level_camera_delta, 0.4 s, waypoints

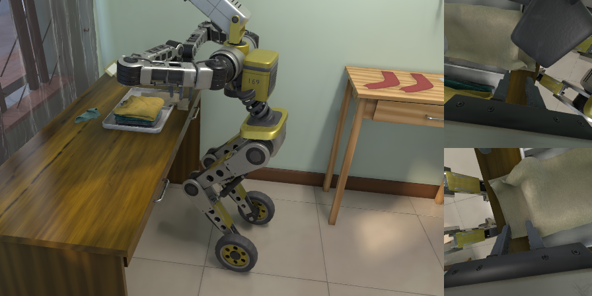R -136 718 1635, -4 96 -26, -99 0 14, 31. L -165 659 1529, 2 99 14, 99 0 -14, 31. Base. Camera 1484, 2 51 86, 100 -5 0

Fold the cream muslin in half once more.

R500503500500500499501 L503499508503500499500 B500500500
